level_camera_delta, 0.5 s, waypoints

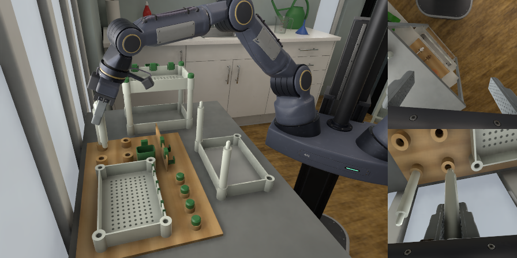R -240 336 596, -40 91 -7, 17 0 -99, 19. L 465 214 457, 0 100 0, 88 0 -48, 110. Base. Camera 506, 2 52 85, 100 -4 0

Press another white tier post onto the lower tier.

R681475472501506500481 L501500500500500500500 B500500500
